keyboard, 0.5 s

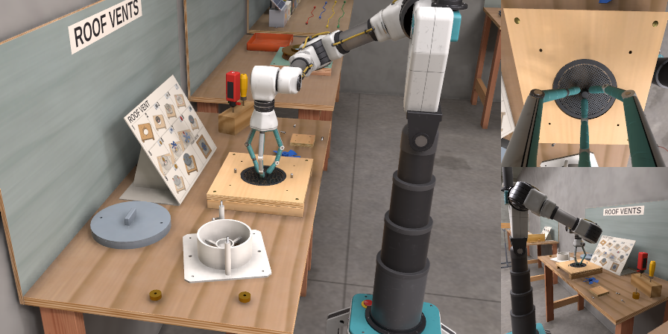R 41 789 1605, 0 100 1, 77 1 -64, 21, tips 0 -17 199, 15 8 199, -15 9 200. Base. Camera 850, 0 43 90, 100 0 0

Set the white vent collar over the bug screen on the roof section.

> r46 w1
